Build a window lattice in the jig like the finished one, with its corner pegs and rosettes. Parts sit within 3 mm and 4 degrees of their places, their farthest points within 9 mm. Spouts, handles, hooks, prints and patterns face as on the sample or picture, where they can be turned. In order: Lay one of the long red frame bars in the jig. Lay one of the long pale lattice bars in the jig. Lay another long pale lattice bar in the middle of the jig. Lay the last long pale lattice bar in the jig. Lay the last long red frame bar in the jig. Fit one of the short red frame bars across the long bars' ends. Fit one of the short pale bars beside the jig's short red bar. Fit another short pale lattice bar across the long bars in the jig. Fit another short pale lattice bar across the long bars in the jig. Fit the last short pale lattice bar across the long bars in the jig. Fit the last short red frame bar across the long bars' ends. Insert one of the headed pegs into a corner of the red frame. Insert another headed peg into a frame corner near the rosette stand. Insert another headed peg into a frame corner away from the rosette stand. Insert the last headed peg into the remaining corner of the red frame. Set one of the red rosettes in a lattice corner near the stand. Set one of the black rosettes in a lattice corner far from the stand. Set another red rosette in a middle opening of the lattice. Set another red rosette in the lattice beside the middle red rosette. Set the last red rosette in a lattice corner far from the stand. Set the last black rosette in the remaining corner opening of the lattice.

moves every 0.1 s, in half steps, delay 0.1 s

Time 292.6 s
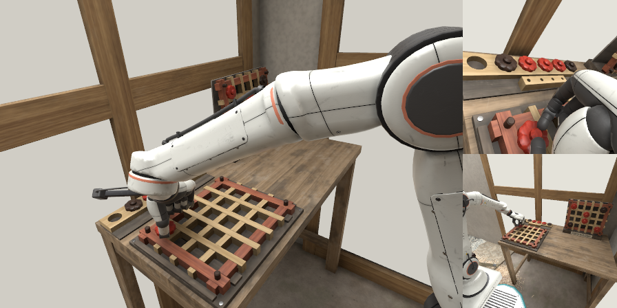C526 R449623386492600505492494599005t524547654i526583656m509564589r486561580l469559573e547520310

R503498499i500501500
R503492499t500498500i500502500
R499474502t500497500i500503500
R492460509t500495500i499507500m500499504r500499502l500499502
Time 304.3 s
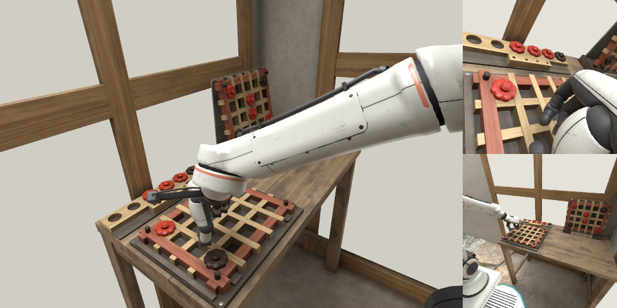C526 R468617380491600503479495598015t524541654i524592656m509561603r486557589l470555581e569514300

R429498581503506499500m500500502r500500503l500500503
R431498582503506499500r500500503
R431498582503504499500r500500503l501500501
R431498582504504500500
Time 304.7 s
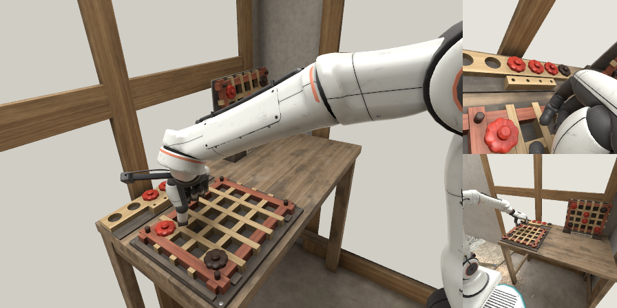C526 R455617396494600504482495598015t524541654i524593656m509561605r486557592l469555584e550519313

R432498580506504499500
R429498581504504498500
R430498583503504499500
R434498581504504500500
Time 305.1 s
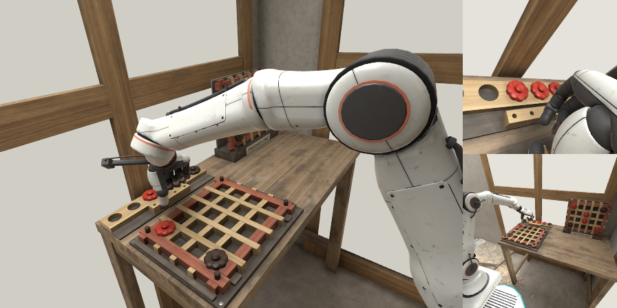C526 R440617414497600504485495599015t524541654i524593656m509561605r486557594l470556584e534530325

R437496576504504500500
R442500565
R459512545504502500500
R479520525
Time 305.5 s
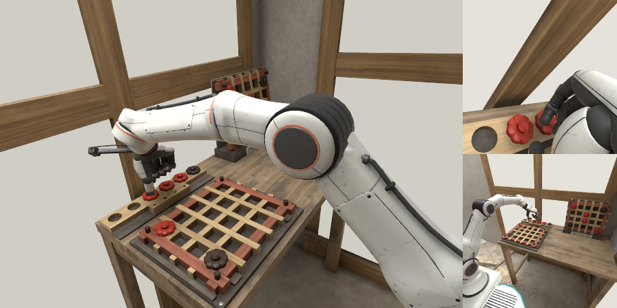C526 R427618430498600505487494599015t524541654i524593656m509561605r486557594l470556584e521544335

R492512509
R498502503
hold
hold
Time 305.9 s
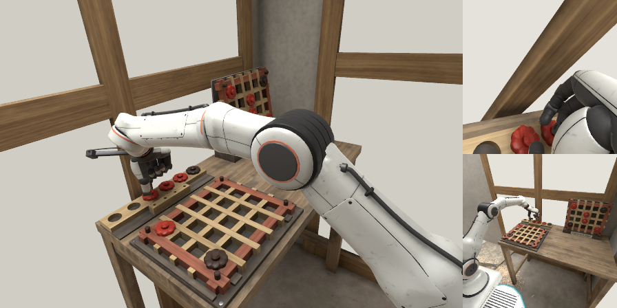C526 R425621432498600507488493599015t524541654i524593656m509561605r486557594l470556584e520546336

R503498499
hold
R501506498
R499520497
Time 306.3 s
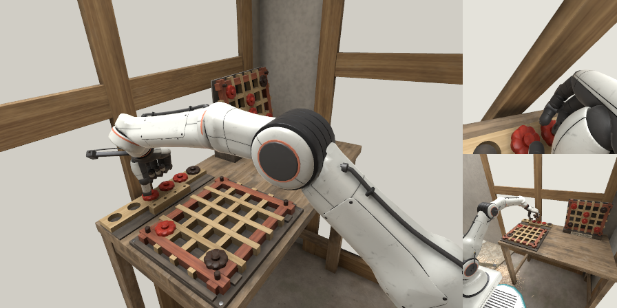C526 R425621432498600507488493599015t524541654i524593656m509561605r486557594l470556584e520546336

R499528497
R501526498
R503516499
hold
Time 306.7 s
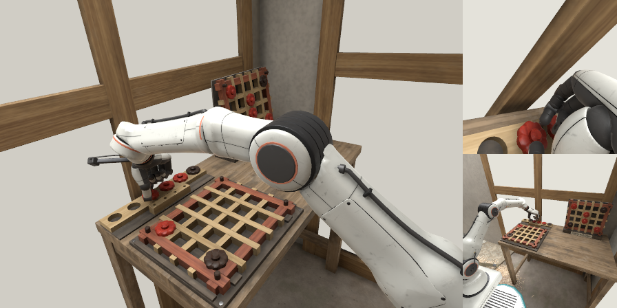C526 R425627432498600507488493599015t524541654i524593656m509561605r486557594l470556584e519547336

hold
Rt500502500i500498500
Rt500504500i500495500
hold
Rt500503501i501495500
